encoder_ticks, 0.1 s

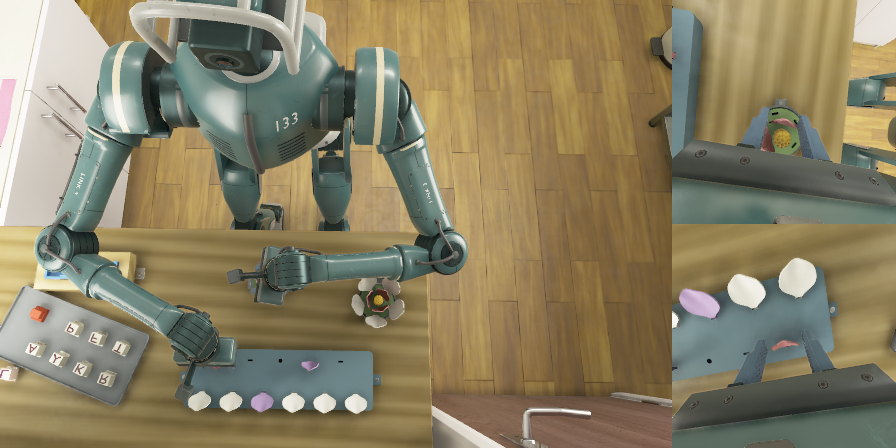R joints 69 27 -74 94 -122 90 62, 526 -95 52, 26 0 -96, 1 -100 0, 50. L joints 58 28 -69 118 -107 82 -14, 347 -16 66, -4 -43 -90, -99 10 0, 40. Torso joints 392. Base. Camera 489 152 1087, -26 0 -97, -3 100 0
2837,2354,1206,3114,663,3074,2749,50,2709,2362,1268,3389,831,2982,1888,40,392,0,0,2048

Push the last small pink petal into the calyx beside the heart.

2834,2352,1204,3110,660,3072,2754,29,2709,2362,1268,3390,831,2982,1888,50,392,0,0,2048
